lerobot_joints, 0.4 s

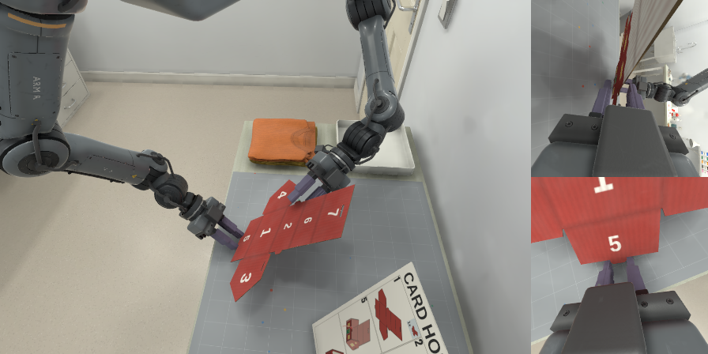R joints -28 23 -69 70 53 3 32, 84 -128 25, 72 18 -67, 25 -97 0, 27. L joints 19 32 -70 85 -48 11 57, 212 -24 160, -31 -82 -48, -66 -17 73, 30. Torso joints 653. Base. Camera 452 -460 781, -41 54 -73, 82 57 -4
{"right_j1.pos": -28.1, "right_j2.pos": 22.7, "right_j3.pos": -69.2, "right_j4.pos": 70.2, "right_j5.pos": 52.7, "right_j6.pos": 2.9, "right_j7.pos": 31.6, "right_grip.pos": 28, "left_j1.pos": 18.7, "left_j2.pos": 31.5, "left_j3.pos": -69.6, "left_j4.pos": 85.3, "left_j5.pos": -47.9, "left_j6.pos": 10.7, "left_j7.pos": 56.8, "left_grip.pos": 32, "t1.pos": 653.5, "forward.pos": 0.0, "left.pos": 0.0, "turn_left.pos": 0.0}

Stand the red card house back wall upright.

{"right_j1.pos": -28.1, "right_j2.pos": 22.7, "right_j3.pos": -69.2, "right_j4.pos": 70.1, "right_j5.pos": 52.7, "right_j6.pos": 2.9, "right_j7.pos": 31.6, "right_grip.pos": 20, "left_j1.pos": 18.7, "left_j2.pos": 31.6, "left_j3.pos": -69.6, "left_j4.pos": 85.3, "left_j5.pos": -47.9, "left_j6.pos": 10.7, "left_j7.pos": 56.8, "left_grip.pos": 0, "t1.pos": 653.5, "forward.pos": 0.1, "left.pos": 0.0, "turn_left.pos": 0.0}
